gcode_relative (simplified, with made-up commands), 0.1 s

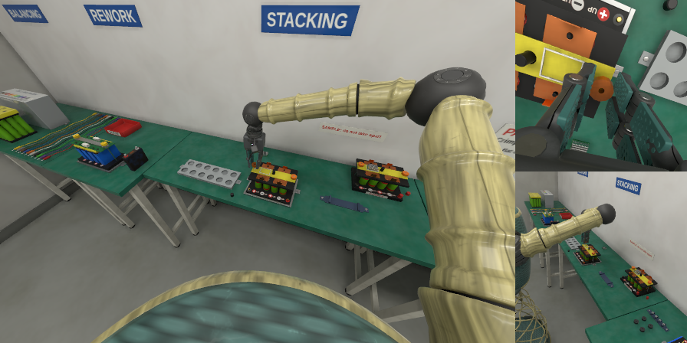R 712 124 125, -1 0 -100, 12 99 0, 24. Camera 131 13 644, 70 12 -70, 17 -99 0

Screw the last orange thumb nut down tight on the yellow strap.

G91 G1 X-0.6 Y-0.7 Z-2.3 A0.0 B0.0 C0.0 S18.2
